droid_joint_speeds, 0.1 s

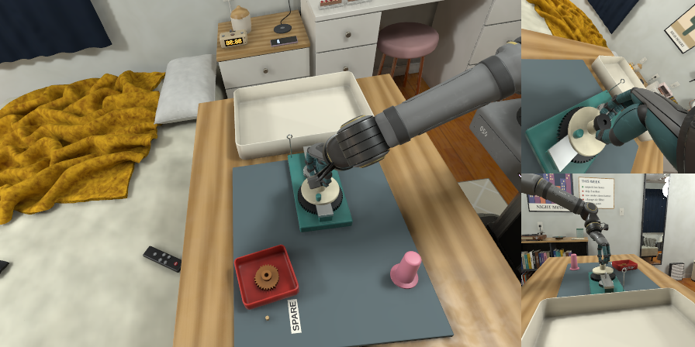R joints -40 54 -37 73 -9 59 94, 583 52 106, 1 0 -100, 29 -96 0, 23, tips 8 21 104, 21 56 105, 5 58 106. Torso joints 545. Base. Camera 669 484 634, 6 -66 -75, -99 7 -14

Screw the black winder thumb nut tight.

[0.00, 0.00, 0.00, 0.00, 0.00, 0.00, 0.00, 0.68, 0.000, 0.000, 0.000, 0.003, 0.010, 0.001, 0.000, 0.000, 0.000, 0.000, 0.000, 0.000, 0.00]
